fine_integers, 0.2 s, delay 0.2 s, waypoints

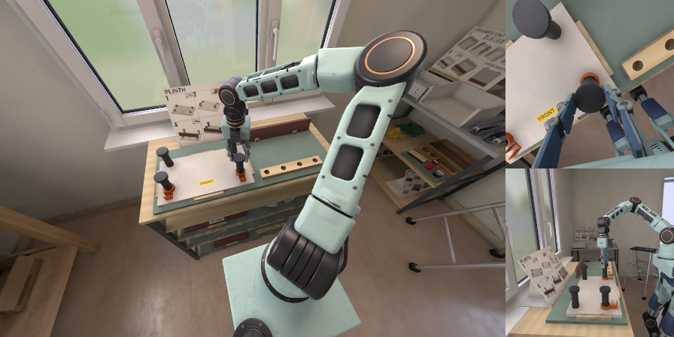R 464 25 148, 0 0 -100, -35 -94 0, 50. Base. Head -17 52. Camera -9 112 676, 59 -18 -79, -30 -95 0
46398,2488,14819,-30859,5654,-19,4977,0,0,0,-3037,9064

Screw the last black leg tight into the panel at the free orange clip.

46456,2502,14631,-29124,11697,-30,3888,24,-26,-6,-2988,9046
